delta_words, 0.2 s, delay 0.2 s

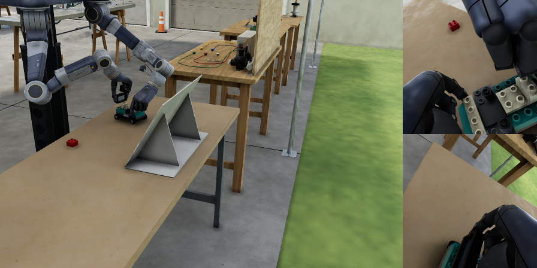R -360 585 1735, 1 100 0, 54 -1 84, 38, tips 17 11 124, 15 84 125, 6 45 63, -10 43 56, -22 42 51. L -274 635 1679, -21 97 14, 55 0 84, 38, tips 15 -11 124, 15 -84 125, 6 -45 63, -10 -43 56, -22 -42 51. Base. Camera 684, 1 40 92, 100 -4 0

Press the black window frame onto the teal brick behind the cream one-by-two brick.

R down 11 near 1 tipaway 0 close 15t499522497i503478497m500500500r500500500l500500500 L right 0 close 15t501477496i501521497m500500500r500501500l500500500 B500500500
